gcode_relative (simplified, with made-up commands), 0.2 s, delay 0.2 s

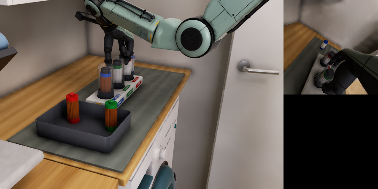R 705 -34 145, 1 0 -100, 15 -99 0, 69, tips 19 12 149, 31 100 150, 8 100 150, -14 48 79. Camera -35 692 474, 59 -70 -41, -75 -66 4

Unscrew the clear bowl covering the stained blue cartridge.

G91 G1 X0.1 Y0.0 Z4.2 A0.0 B0.0 C2.3 S68.6
